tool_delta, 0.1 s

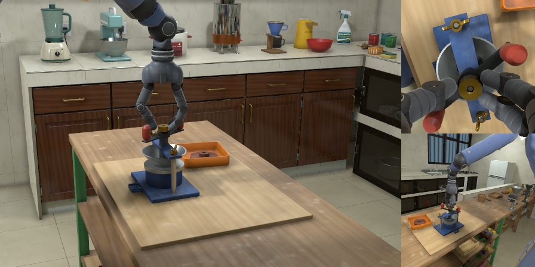R -99 414 1386, 0 100 1, 100 0 9, 28, tips 0 -26 177, 15 25 178, -15 25 178. Base. Camera 616, 1 30 95, 100 -2 0

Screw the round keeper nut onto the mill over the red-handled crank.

R500500500500500501498t500502500i500498500m500498500 B500500500
